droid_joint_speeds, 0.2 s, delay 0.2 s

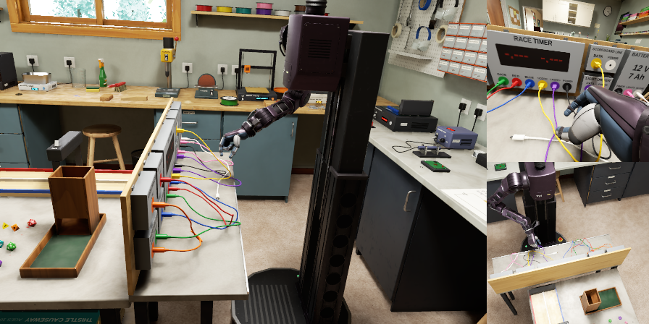R joints -23 38 -38 125 -28 -44 98, 301 -83 129, 25 50 -82, 94 -33 9, 12, tips 13 22 104, 13 57 105, 5 36 62, -8 34 55, -18 33 50. Torso joints 830. Base. Camera 351 1173 611, -8 -92 -38, -100 7 6

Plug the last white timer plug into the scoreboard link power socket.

[0.58, -0.24, -0.45, -0.72, 0.34, 0.43, -0.36, 0.85, 0.000, 0.000, 0.000, 0.000, 0.000, 0.000, 0.000, 0.000, 0.000, 0.000, 0.000, 0.000, 0.000, 0.000, 0.000, 0.000, 0.000, 0.000, 0.00]
